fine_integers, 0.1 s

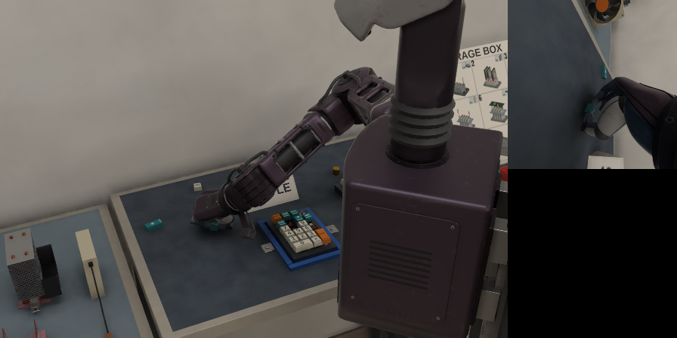R 472 -283 5, 15 -48 -86, 96 26 3, 6, tips 15 25 91, 15 50 92, 6 37 57, -8 34 50, -18 34 46. Base. Camera -24 604 758, 35 -78 -52, -92 -39 -4
47245,-28256,497,16319,21211,-4120,632,1486,2460,9078,1500,5038,9180,570,3666,5669,-819,3435,5036,-1813,3388,4566,0,0,0

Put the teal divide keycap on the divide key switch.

47247,-28259,332,16311,21227,-4118,0,1490,2769,8951,1540,4660,9002,566,3668,5706,-830,3452,5103,-1773,3343,4609,5,5,-2
